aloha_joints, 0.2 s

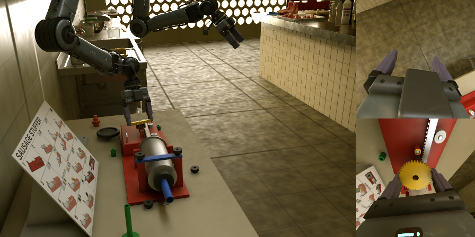R joints -1 45 -83 111 46 -74 87, 179 -226 129, 24 -24 -94, 71 70 0, 77. L joints -15 7 0 125 -2 -70 3, 466 275 347, 64 6 -77, -3 -99 -10, 94. Torso joints 726. Base. Camera 750 -1401 643, -31 88 -37, 95 32 -4
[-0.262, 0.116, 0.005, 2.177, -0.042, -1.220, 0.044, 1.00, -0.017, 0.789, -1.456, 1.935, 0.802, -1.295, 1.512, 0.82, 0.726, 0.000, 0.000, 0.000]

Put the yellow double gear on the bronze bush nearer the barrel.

[-0.263, 0.116, 0.005, 2.177, -0.042, -1.220, 0.044, 1.00, -0.003, 0.777, -1.485, 1.915, 0.823, -1.286, 1.507, 0.69, 0.726, 0.000, 0.000, 0.000]
